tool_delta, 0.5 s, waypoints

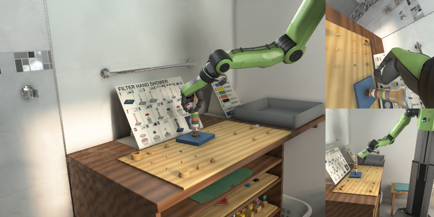R 99 247 1119, 0 92 40, -100 0 2, 11, tips 15 28 124, 15 63 125, 6 44 64, -10 42 57. Base. Camera 427, -1 21 98, 100 6 0

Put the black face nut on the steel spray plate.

R425485458522500549489t501518495i503483494m500501498r500500500
